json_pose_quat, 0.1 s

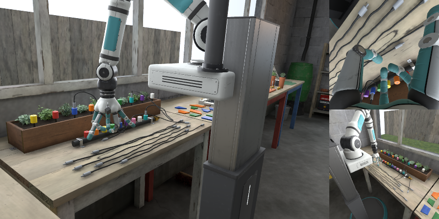R 388 201 93, 0 -1 -100, 100 -5 0, 20, tips 0 -20 132, 112 -37 129, 10 14 132, -10 14 131, -109 -35 133. Base. Camera -383 826 455, 59 -77 -25, -78 -62 5
{"arm": {"position": [0.388, 0.201, 0.093], "rotation": [0.003, 0.724, 0.690, -0.004], "gripper": 0.020, "thumb": [0.000, -0.020, 0.132], "index": [0.112, -0.037, 0.129], "middle": [0.010, 0.014, 0.132], "ring": [-0.010, 0.014, 0.131], "little": [-0.109, -0.035, 0.133]}, "base": [0.000, 0.000, 0.000]}

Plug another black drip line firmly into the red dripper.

{"arm": {"position": [0.406, 0.231, 0.074], "rotation": [0.002, 0.725, 0.689, -0.003], "thumb": [0.000, -0.019, 0.132], "index": [0.113, -0.036, 0.129], "middle": [0.009, 0.014, 0.132], "ring": [-0.009, 0.014, 0.131], "little": [-0.112, -0.036, 0.130]}}
